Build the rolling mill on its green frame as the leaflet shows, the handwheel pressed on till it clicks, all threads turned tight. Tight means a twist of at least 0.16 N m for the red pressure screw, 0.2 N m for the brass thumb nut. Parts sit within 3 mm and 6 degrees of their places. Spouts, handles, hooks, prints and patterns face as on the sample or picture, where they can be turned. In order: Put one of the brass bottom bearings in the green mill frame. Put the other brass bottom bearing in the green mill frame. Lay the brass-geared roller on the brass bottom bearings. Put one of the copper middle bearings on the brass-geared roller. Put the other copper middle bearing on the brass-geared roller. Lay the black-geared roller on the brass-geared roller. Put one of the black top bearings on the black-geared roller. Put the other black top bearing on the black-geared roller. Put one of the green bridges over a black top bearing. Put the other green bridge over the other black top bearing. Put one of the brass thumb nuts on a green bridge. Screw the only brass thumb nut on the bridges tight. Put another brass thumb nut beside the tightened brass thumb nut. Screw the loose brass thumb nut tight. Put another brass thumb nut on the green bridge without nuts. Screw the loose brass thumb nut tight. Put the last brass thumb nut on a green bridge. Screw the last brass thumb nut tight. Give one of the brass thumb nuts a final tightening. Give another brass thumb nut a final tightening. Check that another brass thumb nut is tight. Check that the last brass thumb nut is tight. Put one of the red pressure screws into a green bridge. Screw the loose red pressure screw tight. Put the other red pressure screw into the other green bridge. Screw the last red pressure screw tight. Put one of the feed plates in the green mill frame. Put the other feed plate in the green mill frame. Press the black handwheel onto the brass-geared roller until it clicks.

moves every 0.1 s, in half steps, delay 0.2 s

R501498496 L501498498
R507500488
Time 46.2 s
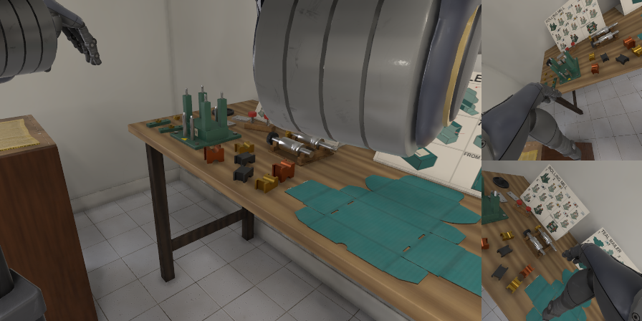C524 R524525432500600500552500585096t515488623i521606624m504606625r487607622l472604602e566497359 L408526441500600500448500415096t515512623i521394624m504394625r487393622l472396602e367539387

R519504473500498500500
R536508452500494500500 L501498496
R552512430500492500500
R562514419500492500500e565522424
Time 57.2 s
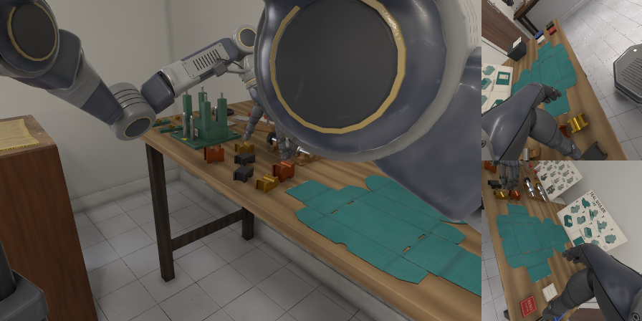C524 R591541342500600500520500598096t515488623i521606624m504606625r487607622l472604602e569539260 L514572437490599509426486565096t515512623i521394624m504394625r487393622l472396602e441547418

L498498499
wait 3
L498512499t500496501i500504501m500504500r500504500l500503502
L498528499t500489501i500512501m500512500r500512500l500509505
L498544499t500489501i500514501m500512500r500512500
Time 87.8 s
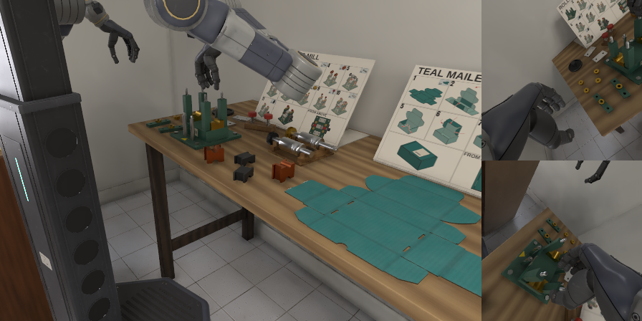C524 R475553518515599501434509574044t515517625i521576626m504576625r487577622l472579609e530533446 L393541570500600500417500444044t515483624i521424626m504423626r487423622l472421609e335544517

hold
hold
R513488496500508500500t500497500i500503500m500504500r500503500l500503500
R531478493501518502500t500493500i500507500m500507500r500507500l500507500
R563486488501536504500
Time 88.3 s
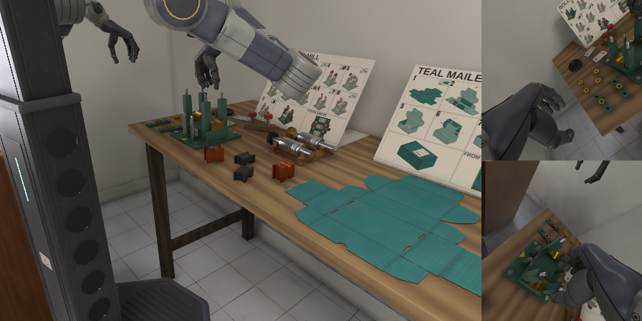C524 R476552518515599500435509576045t515517625i521577626m504577625r487577622l472579609e531532445 L393541570500600500417500444044t515483624i521424626m504423626r487423622l472421609e335544517

R591504483499552504500
R601516481502560506500e501524427
R603524480502562506500e495526426
R603526482501562504500
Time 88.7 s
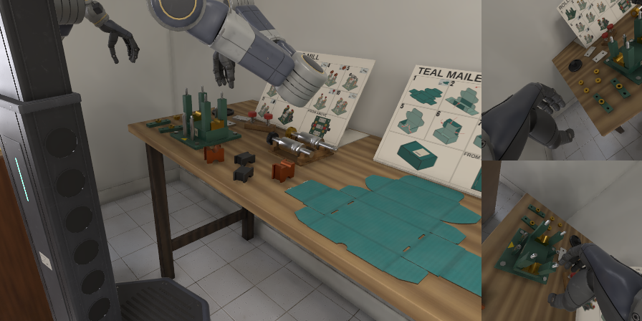C524 R493552515511599496465507594057t515511625i521583626m504583625r487584622l472586609e532536433 L393541570500600500417500444044t515483624i521424626m504423626r487423622l472421609e335544517

R601528482503562503500
R601528482505560503500
R603528482505560503500
R603528480505560503500e481518470
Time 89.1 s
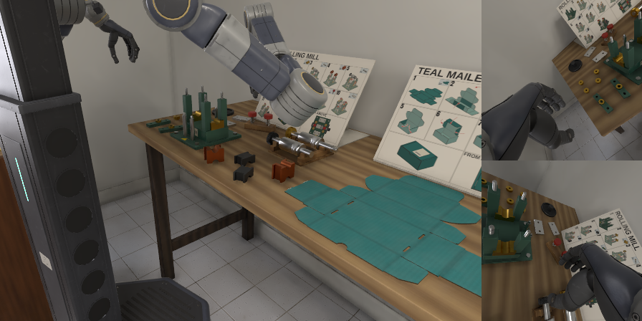C524 R513558511505600495506505600058t515510625i521583626m504583625r487584622l472586609e529541423 L393541570500600500417500444044t515483624i521424626m504423626r487423622l472421609e335544517

R601528481504560501500e485514477
R599534481504560501500e483516486
R595542482504558501500e481520493
R583554484504550501500e476524497
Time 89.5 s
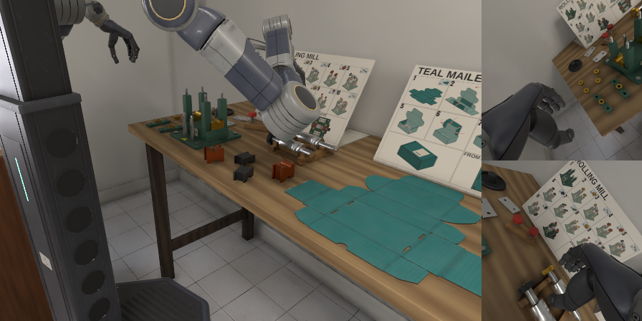C524 R538566507501600497555502584058t515510625i521583626m504583625r487584622l472586609e523546415 L393541570500600500417500444044t515483624i521424626m504423626r487423622l472421609e335544517

R567564488504540499500e474524497
R539560492502526499500e477520499
R515546495502512499500
R503526497
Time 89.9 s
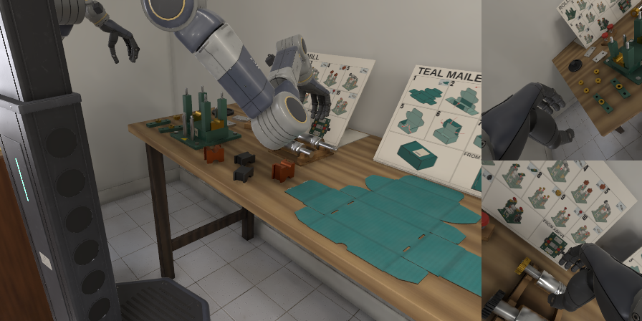C524 R553579504499600500578501563058t515510625i521583626m504583625r487584622l472586609e518551414 L394541570500600500417500444044t515483624i521424626m504423626r487423622l472421609e335544517

hold
hold
hold
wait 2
R498498501
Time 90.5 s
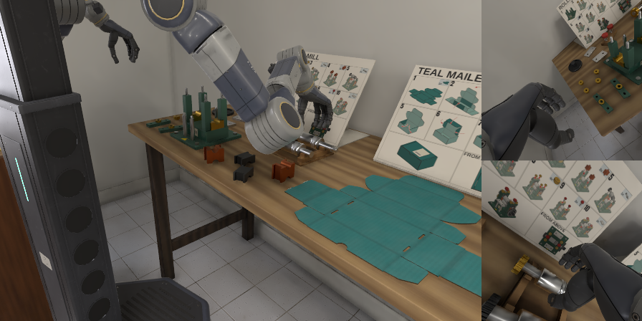C524 R553582504500600500579500562058t515510625i521583626m504583625r487584622l472586609e516553414 L393541570500600500417500444044t515483624i521424626m504423626r487423622l472421609e335544517

hold
hold
hold
R501512498
R501526498499502498500
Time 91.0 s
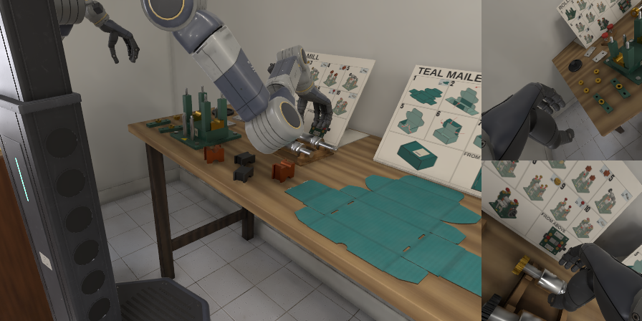C524 R553582505500600500579500562058t515510625i521583626m504583625r487584622l472586609e516553414 L393541570500600500417500444044t515483624i521424626m504423626r487423622l472421609e335544517

R499534496
R499536496
R499534498
R499528498
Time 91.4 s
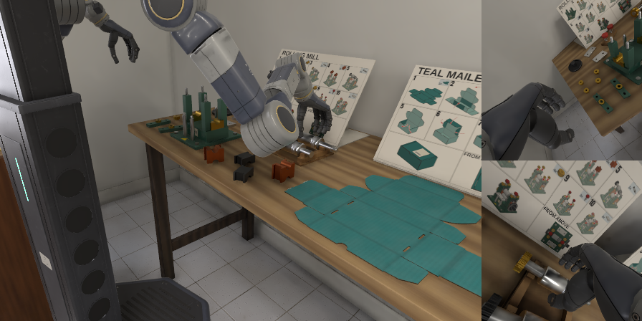C524 R553589504500600500579500561058t515510625i521583626m504583625r487584622l472586609e513555413 L393541570500600500417500444044t515483624i521424626m504423626r487423622l472421609e335544517

R499516498
hold
hold
hold
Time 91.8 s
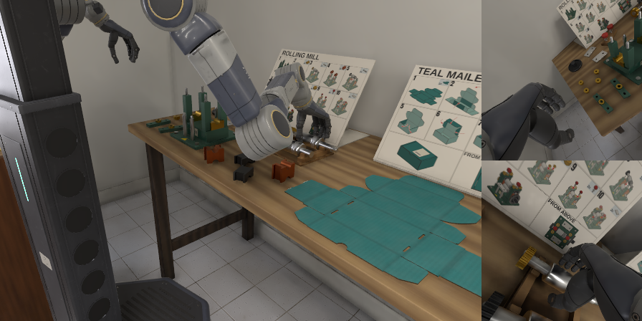C524 R553593504500600500579500561058t515510625i521583626m504583625r487584622l472586609e511556413 L393541570500600500417500444044t515483624i521424626m504423626r487423622l472421609e335544517

Rt500507500i500495500m500495500r500495500l500495500
hold
Ri500495500m500495500r500495500l500496500
Rt500504500i500495500m500495500r500495500l500496500
Rt500504500i500495500m500495500r500495500l500496500
Rt500504500i500494500m500495500r500495500l500496500
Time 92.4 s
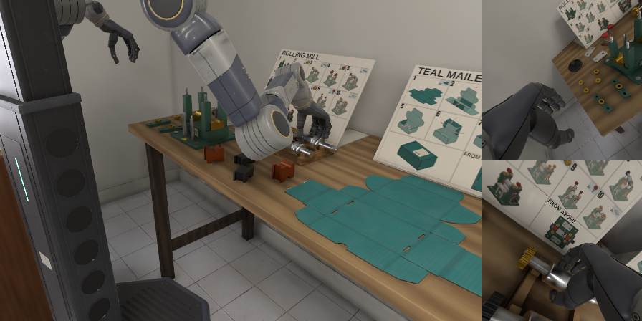C524 R553593504500600500579500561044t515517625i521577626m504577625r487577622l472580609e511556413 L393541570500600500417500444044t515483624i521424626m504423626r487423622l472421609e335544517

Rt500504500i500494500m500495500r500495500l500496500
Rt500504500i500499500m499500500r500495500l500496500
Rt500507499i500496499m500499500r500494500l500494500
Rt502520495i500489497m500495498r501497499
Rt503532489i499482495m500491497r501495499
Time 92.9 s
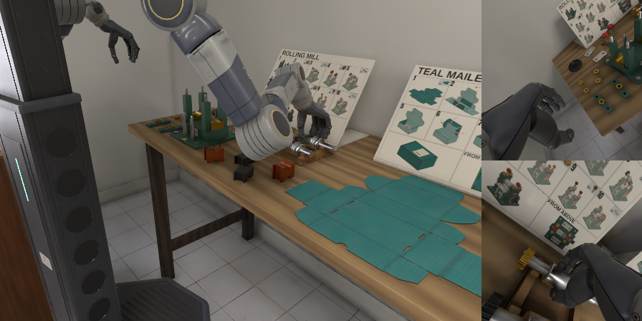C524 R553593504501600500579500561037t515520625i521572626m504573626r487572622l472574609e511556413 L393541570500600500417500444044t515483624i521424626m504423626r487423622l472421609e335544517

Rt503534488i499481495m500490497r501494498
R499488498t503535487i499480494m500489497l501498500e510492499
R499470498
R490444503m501489497
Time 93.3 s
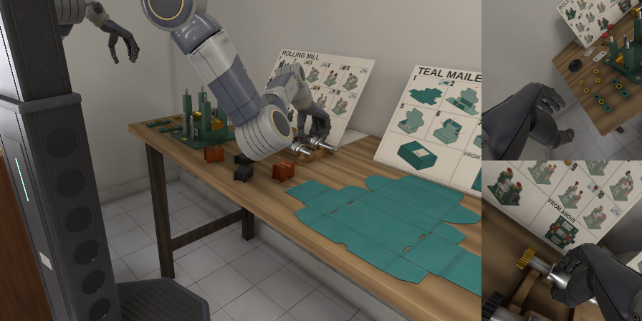C524 R553593504501600500579500561034t515523624i521572625m504572625r487572622l472570609e511556413 L393541570500600500417500444044t515483624i521424626m504423626r487423622l472421609e335544517

R471422509r500495499l500499500
R444414516
R423426523e522488531
R410442527500498500500e518490539
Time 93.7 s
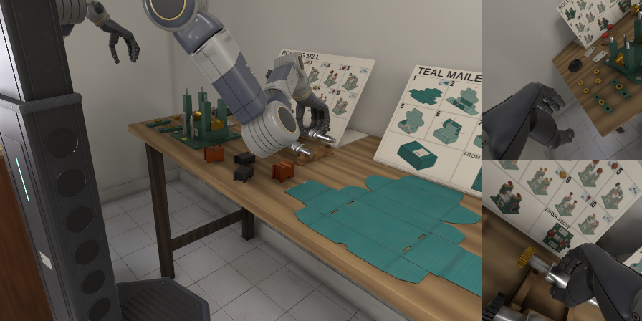C524 R549582506500600500579500561034t516523624i521572625m504572625r487571622l473568609e515554416 L394541570500600500417500444044t515483624i521424626m504423626r487423622l472421609e335544517

R408448527e515492550
R409448529e515490558
R408450527e515486564
R408450527e515480573
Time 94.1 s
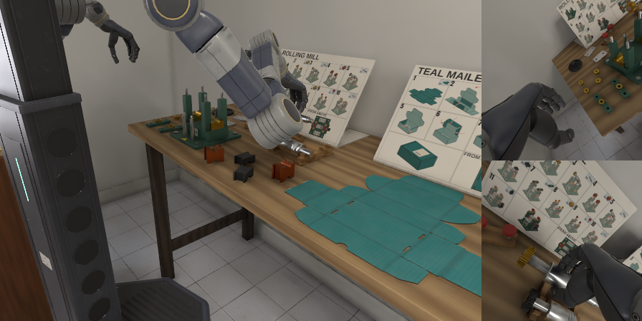C524 R530570512501600500579500562034t516523624i521572625m504572625r487571622l473568609e518552426 L394541570500600500417500444044t515483624i521424626m504423626r487423622l472421609e335544517

R408450527e507480581
R408450527500498500500t501534487i500479494e500476585
R408450527e493474590
R414452526e487472589
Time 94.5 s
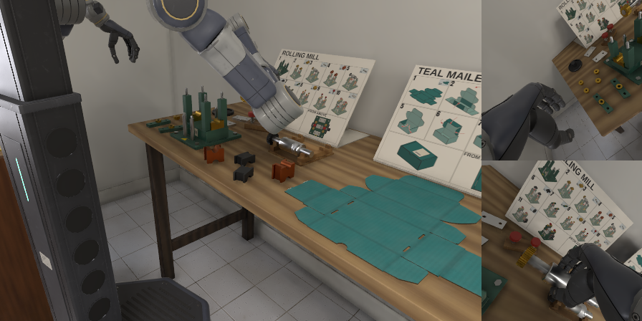C524 R510561519501600500578500562034t516523624i521572625m504572625r487571622l473568609e519548443 L394541570500600500417500444044t515483624i521424626m504423626r487423622l472421609e335543517

R421456523501500502500e499454582
R427458522e527410577
R423456523e529376585
R417454523e507372588
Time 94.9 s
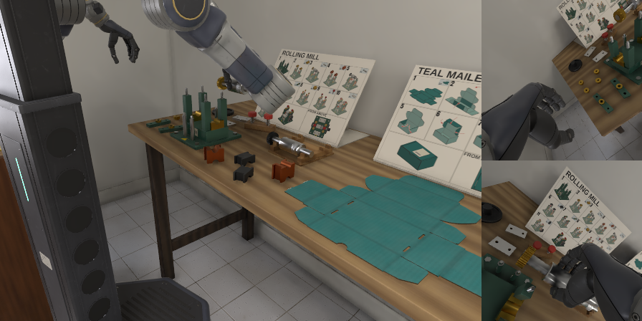C524 R491552525500600500578500563034t516523624i521572625m504572625r487571622l473568609e520536462 L393541570500600500417500444044t515483624i521424626m504423626r487423622l472421609e335544517

R409460525500498500500e477392584
R412474526e461416572
R438512516e473446541
R473550506e493474512
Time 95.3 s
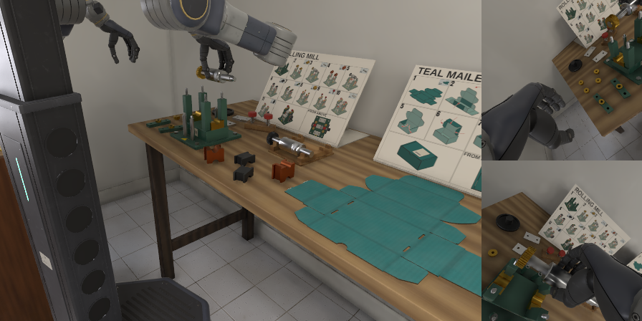C524 R473545531501600500577500563034t516523624i521572625m504572625r487571622l473568609e516513480 L393541570500600500417500444044t515483624i521424626m504423626r487423622l472421609e335544517

R496570499e508486498
R503570497e509496495
R503566497t500534487e503512495
R501564498e498526494
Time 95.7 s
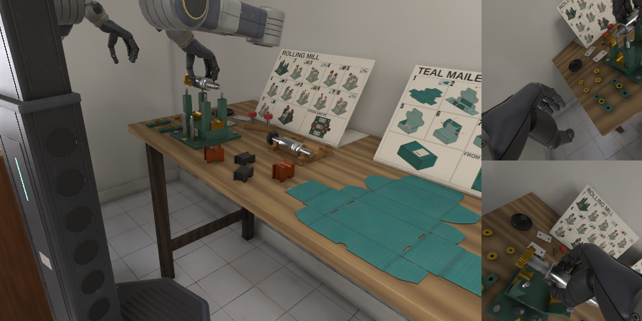C524 R466558533501600500577500563034t516523624i522572625m504572626r487571622l473568609e515509482 L393541570500600500417500444044t515483624i521424626m504423626r487423622l472421609e335544517

R499554496e498526494
R501540496e498524494
R501518498e499510498
hold
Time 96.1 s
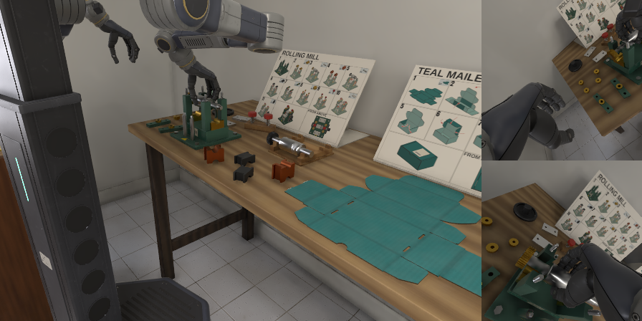C524 R467572533500600500577500563034t515523624i522571625m504572626r487572622l473568609e515515480 L393541570500600500417500444044t515483624i521424626m504423626r487423622l472421609e335544517

hold
hold
R499492496
hold
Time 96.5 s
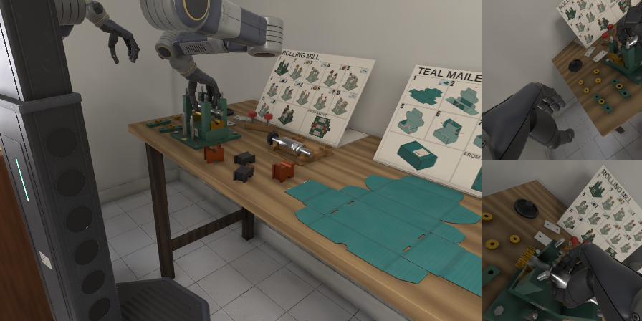C524 R467574533500600500577500563034t515523624i522571625m504572626r487572622l473568609e515515480 L393541570500600500417500444044t515483624i521424626m504423626r487423622l472421609e335544517

R501492496
hold
R501492496
R501492496
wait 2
R501492496
R503494495
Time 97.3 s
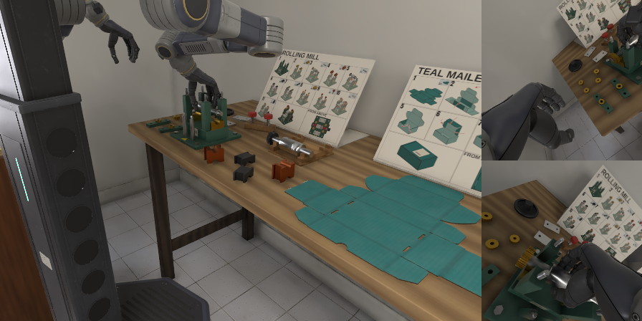C524 R467574533500600500577500563034t515523624i522571625m504572626r487572622l473568609e515515480 L393541570500600500417500444044t515483624i521424626m504423626r487423622l472421609e335544517

R503502495
R501510496
R499514498
R499514498
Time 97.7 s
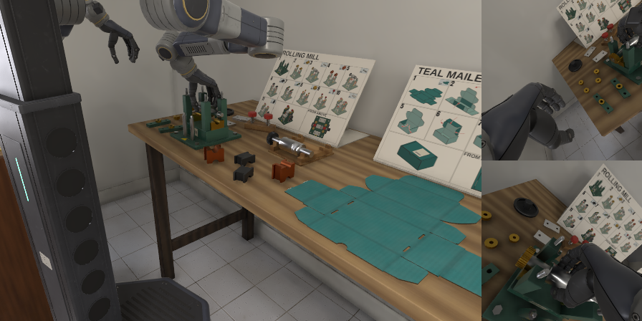C524 R467577533500600500577500563034t515523624i522571625m504572626r487572622l473568609e515517480 L393541570500600500417500444044t515483624i521424626m504423626r487423622l472421609e335544517

R499514496t500534487m500489496r501494498l501498499
R501514496e498506499
R500512494e499504498
Ri499481495r500497499l499499500e500500500
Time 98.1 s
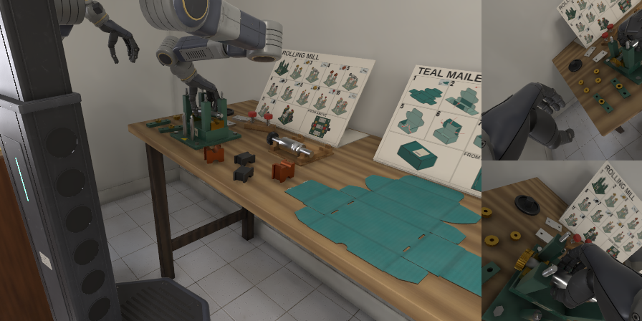C524 R467580533501600500577500563034t515522624i522571625m504571625r488570621l473567609e514518480 L393541570500600500417500444044t515483624i521424626m504423626r487423622l472421609e335544517

R499496498501500502500
hold
R501500496t501527492i499485496m501492497r500497500
Rt500509498i500495499m500497499r500499500
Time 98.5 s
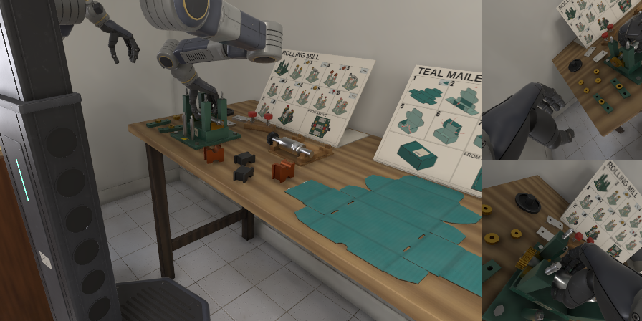C524 R467581533500600500578500563034t514522624i521571626m504571625r488571621l473566609e515518479 L393541570500600500417500444044t515483624i521424626m504423626r487423622l472421609e335544517

Rt500499500i500501500m500501500r500501500l500501500
Rt500498500i500502500m500502500r500502500l500502500
Rt500497500i500503500m500503500r500503500l500504500
Rt500497500i500504500m500504500r500504500l500505500
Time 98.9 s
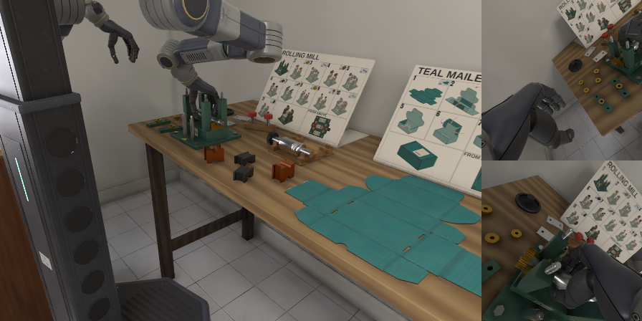C524 R467582533500600500577500563038t514520624i521573626m504573625r487573621l473567609e515519479 L393541570500600500417500444044t515483624i521424626m504423626r487423622l472421609e335544517

Rt500490500i500509500m500509500r500510500l500512500
R499500498t501493500i500506500m500506500r500507500l500514500
Rl500513500
Rl500505500
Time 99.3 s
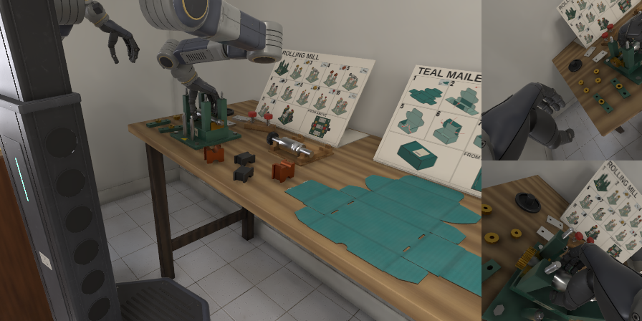C524 R467582533500600500578500563054t514512625i521581626m504581625r487581621l473579609e515519479 L393541570500600500417500444044t515483624i521424626m504423626r487423622l472421609e335544517

R501494498
R501478498t500501500
R501460498t500501500l499499500
R499442498e504472507
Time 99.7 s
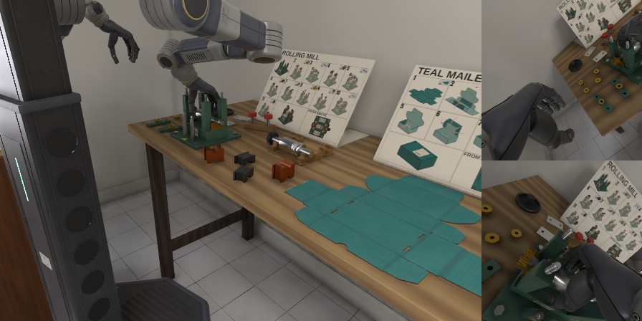C524 R467580533500600500578500563055t515512624i521581626m504581625r487582621l473585609e515518479 L393541570500600500417500444044t515483624i521424626m504423626r487423622l472421609e335544517

R499432498e505462509
R499438496
R499452496
R501472498
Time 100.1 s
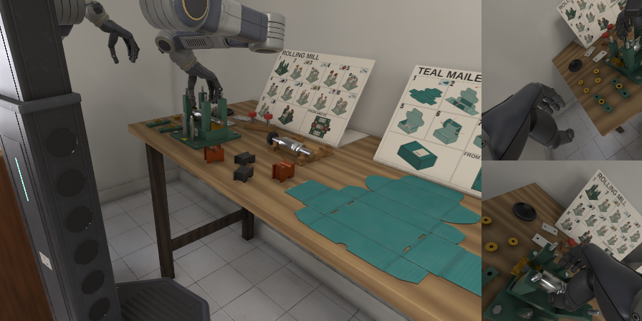C524 R467567533500600500577500563054t515512624i521581626m504581625r487582621l472584609e516512481 L393541570500600500417500444044t515483624i521424626m504423626r487423622l472421609e335544517

hold
hold
hold
hold
hold
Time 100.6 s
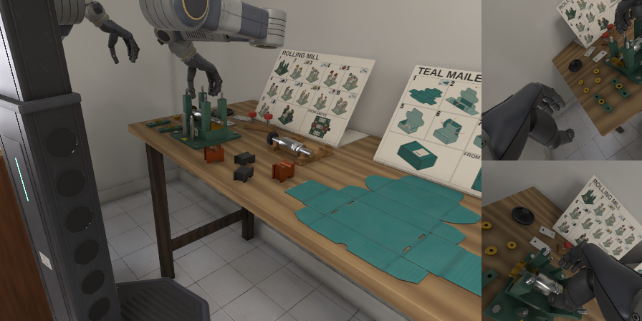C524 R467564533500600500577500563054t515512624i521581626m504581625r487582621l472584609e516510481 L393541570500600500417500444044t515483624i521424626m504423626r487423622l472421609e335544517

R501500498
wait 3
R501480496t500504500i500498500m500499500r500498500l500498500
R505458490500496500500t501513498i500493499m500496499
R519440473500486500500t500506500i500497500m500498500e535466477
R534434452500474500500t500497500i500501500e559464451
